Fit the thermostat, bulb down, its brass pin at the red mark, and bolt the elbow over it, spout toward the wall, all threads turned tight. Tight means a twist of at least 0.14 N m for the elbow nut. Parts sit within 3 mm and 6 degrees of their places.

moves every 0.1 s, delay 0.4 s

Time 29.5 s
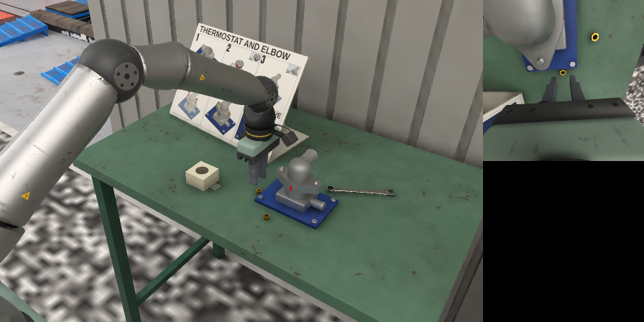C535 R509667465500600500440500420024e447571410

R500516500
R500512500
R500508500
R500505500
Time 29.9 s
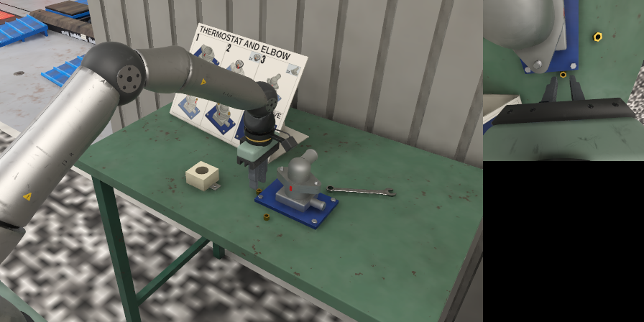C535 R509671465500600500440500420024e448573411

R500502500
hold
hold
R500500500500500500495
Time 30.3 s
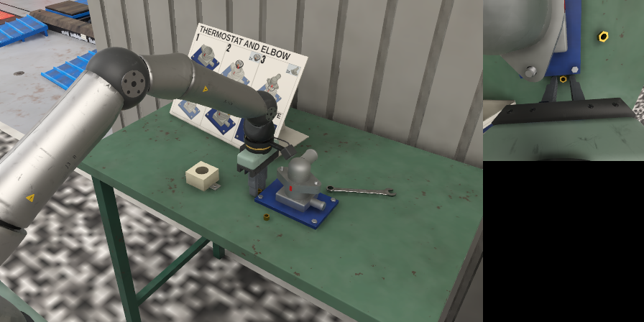C535 R509676465500600500440500420024e449575412

hold
R501500499
hold
R500500500500500500488
hold
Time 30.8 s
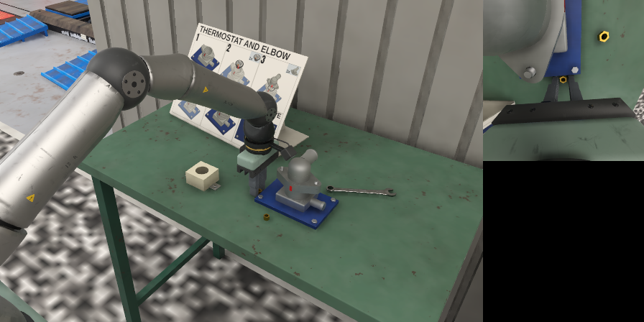C535 R509676465500600500440500420019e449576412

hold
hold
hold
hold
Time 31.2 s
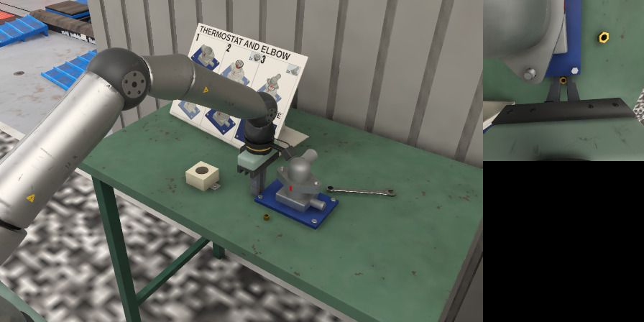C535 R509676465500600500441500420012e449576412

R500489500
R500476500500498500500
R501463500500493500500
R504455500500486500500
R509455498500480500500
R516461496500476500500
R524474496499479500500
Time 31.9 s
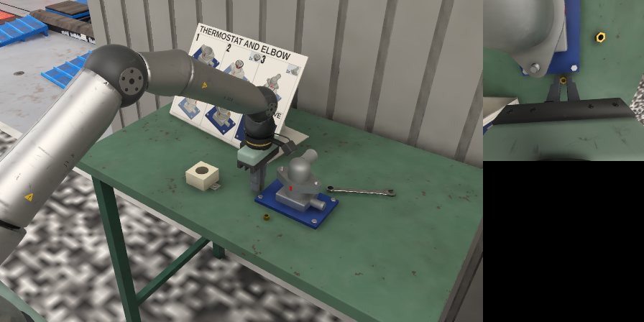C535 R509671465500600500442500419012e448573411

R529489495499485500500
R522503497500492500500
R511511498
R503508500
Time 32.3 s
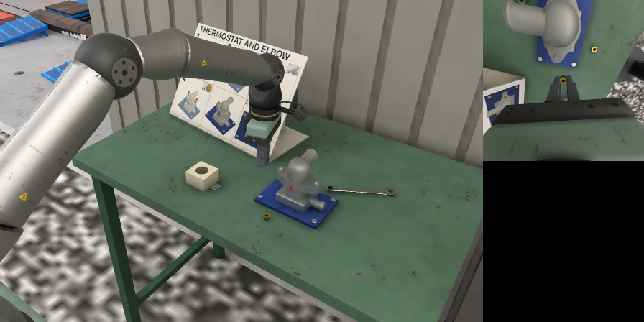C535 R513652464500600500467500406012e449568406

R501503499
hold
R500500500
R500501501
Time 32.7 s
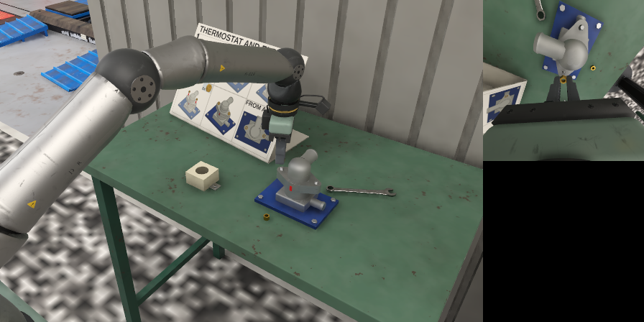C535 R522651463500600500481500402012e455574405

R500504500
R500507500
R500507500500501500500
R500505500
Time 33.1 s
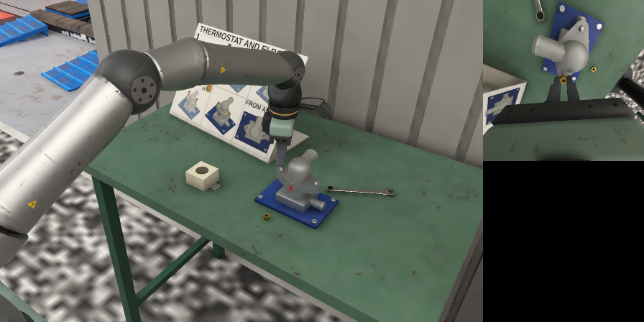C535 R522652463500600500481500402012e455574405

R500503500
hold
hold
R500502501500519500500
